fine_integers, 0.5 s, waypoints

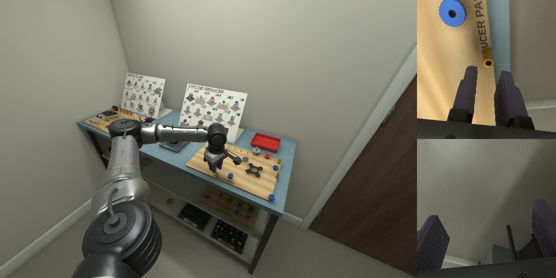R 377 -427 292, 0 0 -100, 0 -100 0, 94. L 255 597 66, 0 0 -100, -80 -60 0, 23. Base. Head 84 35. Camera 169 88 580, 9 82 -57, 99 -10 0
37737,-42685,29192,31414,-3,1,9400,25451,59664,6577,-28078,14017,67,2285,0,0,0,14658,6101

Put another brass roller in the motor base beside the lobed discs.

37730,-42682,29192,31417,-3,1,9400,25476,59755,4248,-28085,14011,54,2285,-8,0,-2,14655,6101
